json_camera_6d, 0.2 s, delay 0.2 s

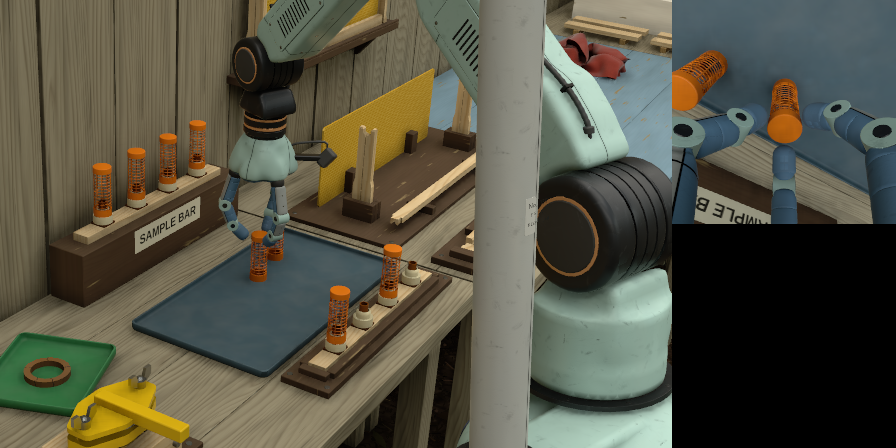R -109 9 1611, -7 90 43, -41 36 -84, 30, tips 0 -22 147, 20 12 147, -20 12 147. Base. Camera 776, 7 -90 -42
{"arm": {"position": [-0.109, 0.009, 1.611], "rotation": [0.909, 0.234, -0.346, -0.412, 0.362, -0.836], "gripper": 0.030, "thumb": [0.000, -0.022, 0.147], "index": [0.020, 0.012, 0.147], "middle": [-0.020, 0.012, 0.147]}, "base": [0.000, 0.000, 0.000]}

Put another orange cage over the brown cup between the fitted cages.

{"arm": {"position": [-0.109, 0.012, 1.613], "rotation": [0.909, 0.235, -0.345, -0.412, 0.362, -0.836], "gripper": 0.007, "thumb": [0.000, -0.015, 0.146], "index": [0.012, 0.007, 0.145], "middle": [-0.014, 0.008, 0.145]}, "base": [0.000, 0.000, 0.000]}
